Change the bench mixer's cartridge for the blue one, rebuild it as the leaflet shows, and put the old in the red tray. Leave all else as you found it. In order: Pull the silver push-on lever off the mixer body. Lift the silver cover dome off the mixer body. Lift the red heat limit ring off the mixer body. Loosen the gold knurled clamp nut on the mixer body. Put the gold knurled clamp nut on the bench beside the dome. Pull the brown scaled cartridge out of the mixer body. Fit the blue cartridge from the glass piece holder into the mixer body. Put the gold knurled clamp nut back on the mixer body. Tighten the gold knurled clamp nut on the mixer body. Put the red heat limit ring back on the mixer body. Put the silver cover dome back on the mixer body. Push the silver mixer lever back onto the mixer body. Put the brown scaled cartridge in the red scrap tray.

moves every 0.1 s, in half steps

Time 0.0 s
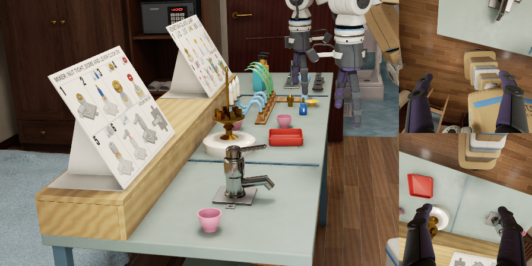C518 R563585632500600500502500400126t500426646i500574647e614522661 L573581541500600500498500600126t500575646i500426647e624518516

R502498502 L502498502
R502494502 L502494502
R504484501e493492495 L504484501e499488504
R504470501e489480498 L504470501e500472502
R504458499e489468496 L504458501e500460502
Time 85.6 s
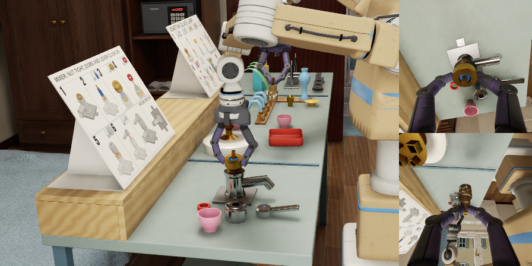C518 R547586653486582444597500476001t500491645i500509646e603519725 L513621582500600502590500457040t500527645i500471646e527530532

L501496496
hold
hold
hold
hold
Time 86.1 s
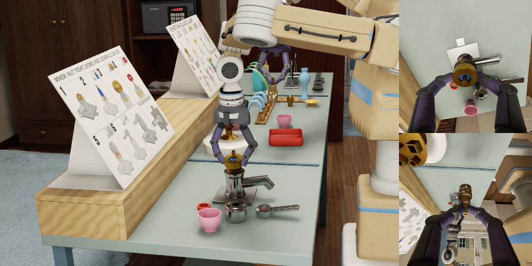C518 R547586653486582444597500476001t500491645i500509646e603519725 L513620581501600502590500457040t500528645i500471646e527529532

hold
L501500496500496500500
L499500496500494500500
L501500496500492500500
hold
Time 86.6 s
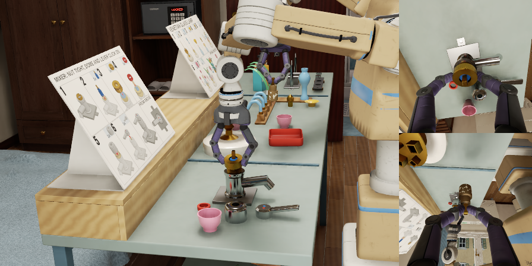C518 R547586653486582444597500476001t500491645i500509646e603519725 L513620581501600502592500461040t500527645i500471646e527530532

L503500495500500500500
L505500495500504500500
L504500497500508502500
L504502499500510500500
L502502500500510500500
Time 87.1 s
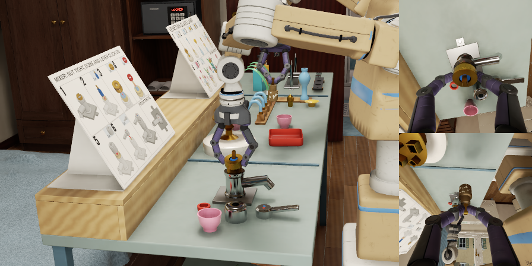C518 R547586653486582444597500476001t500491645i500509646e603519725 L513621581501600502590500456040t500527645i500471646e527530532

L500502500500510500500
L500502498500504500500
L499502496500498500500
L501502496500494500500
L501502496500494500500
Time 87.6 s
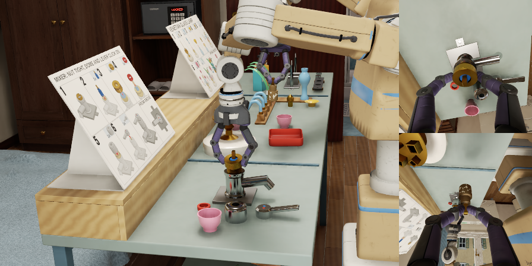C518 R547586653486582444597500476001t500491645i500509646e603519725 L513621581501600501590500455040t500528645i500471646e527530533

hold
hold
L500500498500492502500
L499500496500488502500
L499500494500488500500
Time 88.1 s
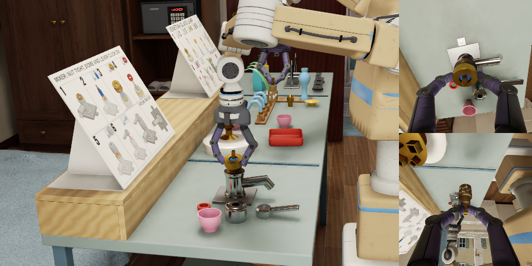C518 R547586653486582444597500476001t500491645i500509646e603519725 L513620581500600502592501461040t500528645i500472646e527530532

L501500494500490500500
L503500493500498500500
L505502495500508500500
L506502499500516500500
L506502501500518500500
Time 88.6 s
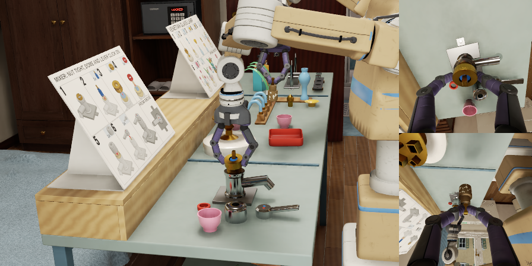C518 R547586653486582444597500476001t500491645i500509646e603519725 L513620581500600502590501457040t500527645i500471646e527530532

L502502502500518500500
L500502502500514500500
L498502498500506500500
L497500496500496500500
L501498494500490500500
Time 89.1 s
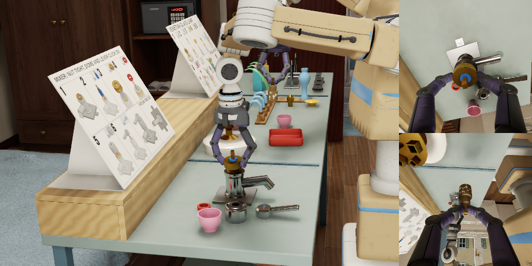C518 R547586653486582444597500476001t500491645i500509646e603519725 L513621582501600501588500453040t500528645i500472646e527530533

L505496495500488500500
hold
hold
hold
L502500498
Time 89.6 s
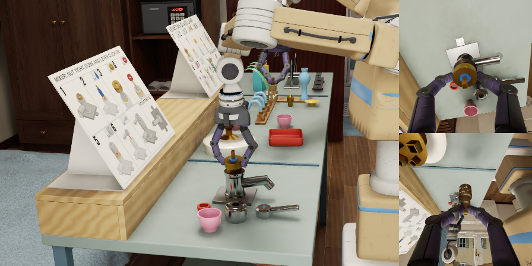C518 R547586653486582444597500476001t500491645i500509646e603519725 L513621581501600501590500457040t500528645i500471646e527531532

L502502498
L504504497
L504504497
hold
L501500496
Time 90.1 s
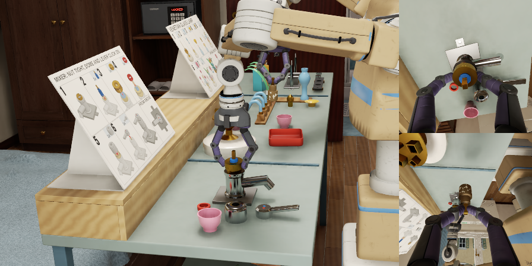C518 R547586653486582444597500476001t500491645i500509646e603519725 L513622582501600501590500456040t500527645i500471646e526531533

hold
L501498496
hold
L501498496500504502500
L501498496500516502500
L501498496500534500500e503488506
L501498496500550500500
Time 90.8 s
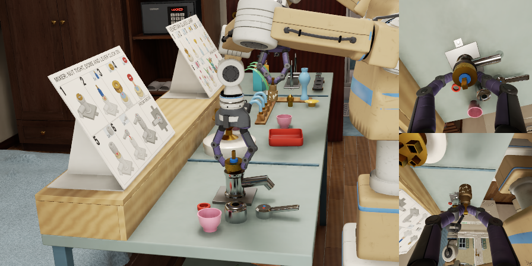C518 R547586653486582444597500476001t500491645i500509646e603519725 L513622581500600501584500446040t500527645i500471646e527530533

L501498496500572500500
L501498496500598500500
L501498496500616500500e507480515
L501498496500624500500
L503498495500622500500
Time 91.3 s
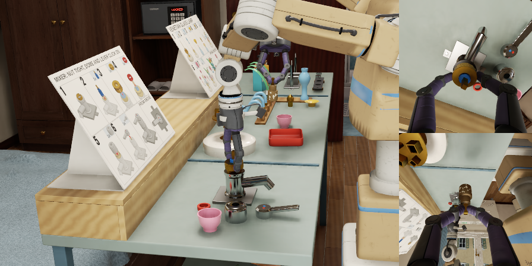C518 R547586653486582444597500476001t500491645i500509646e603519725 L513622582501600501514501401040t500527645i500471646e528526535

L503498495500624500500e510478523
L503498495498626500500
L503496493498624500500e505490517
L505496493498624500500e499504508
L505498493498622500500
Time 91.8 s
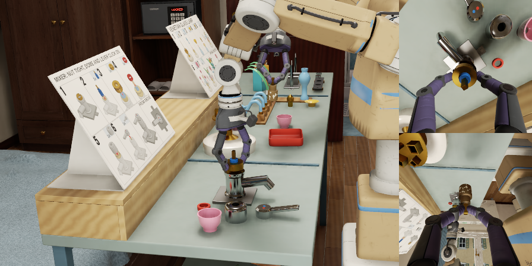C518 R547586654486582444597500476001t500491645i500509646e603518725 L513623582501600499418501443040t500527645i500471646e530522538

L504498491498624500500e501502506
L504496491498624500500e499506504
L504498489498624500500e501500504
L502498489498624500500e501500504
L502496489498622500500e501500504
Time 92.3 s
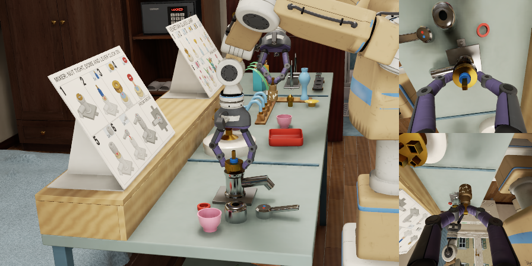C518 R547586654486582444597500476001t500491645i500509646e603519725 L513623582500600499412500548040t500527646i500471646e530522539

L502498489498622500500e498504500
L500498490498624500500e498504498
L500498490498622502500
L498498490500624502500e499500496
L498498490500624500500e499500496
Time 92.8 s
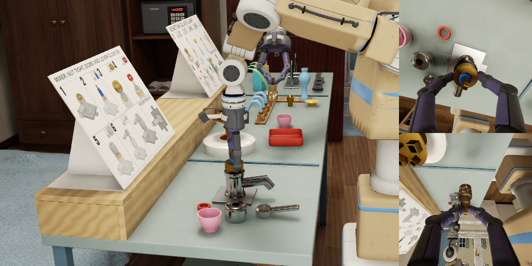C518 R547586653486582444597500476001t500491645i500509646e603518725 L514623582498600500501500600040t500529646i500473646e530522538

L499498492498624500500e497506496
L499496492498622502500e500502498
L499498494500624502500e500502498
L499498494500626500500
L499496494500610500500
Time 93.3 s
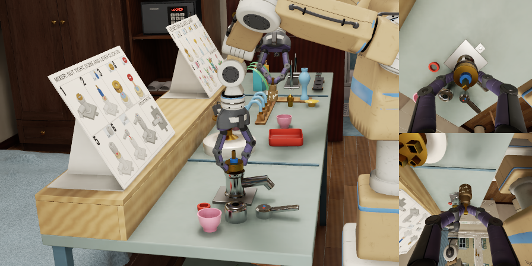C518 R547586653486582444597500476001t500491645i500509646e603519725 L514623582499600502590500544040t500529646i500473646e530521537

L499496494498584500500
L501498494500554502500
L501496494500526502500
hold
hold
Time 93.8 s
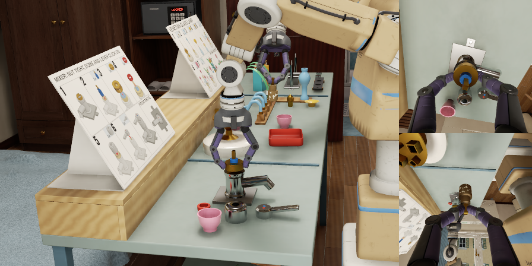C518 R547586653486582444597500476001t500491645i500509646e603519725 L513623582500600502600500503040t500529646i500473646e531519538

L502498498
hold
hold
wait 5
Lt500475491i500532487
L501498496500496500500t500488497i500516496
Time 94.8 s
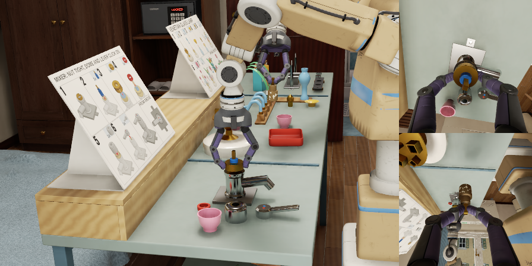C518 R547586653486582444597500476001t500491645i500509646e603519725 L513623582500600502600500503040t500529646i500473646e531519538

L501498494500490500500t500501500i500500501
L501496494500470500500t500502500i500498500
L501496496500444500500t500504500i500496500
L502498498500412502500t500503500
L502498500500392502500
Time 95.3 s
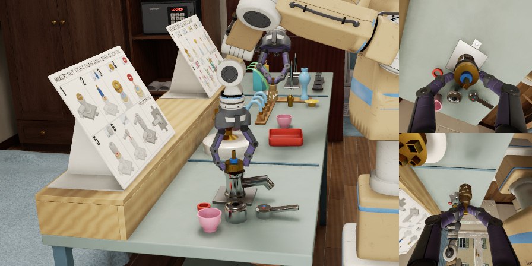C518 R547586653486582444597500476001t500491645i500509646e603519725 L513623581499600501592501540048t500534646i500469647e530521537

L504496501500378500500
L502496500500376500500
L504498497500378500500i500499500
L504498497500378502500i500498500
L502498498500376502500
